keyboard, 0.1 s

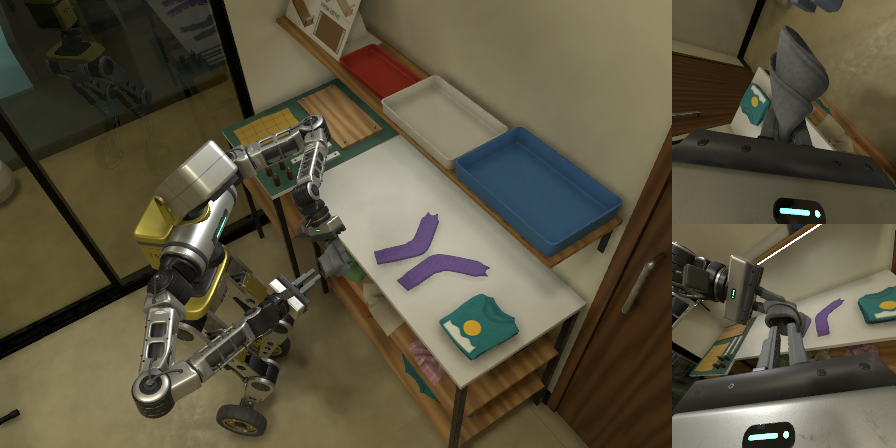R -193 1238 877, 65 17 74, 70 26 -67, 12. L -117 1265 954, 40 76 -52, -65 63 42, 13. Base. Camera 2331, -8 76 65, 99 11 0

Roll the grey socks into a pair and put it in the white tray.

L> x5 B 0 0 -3.0
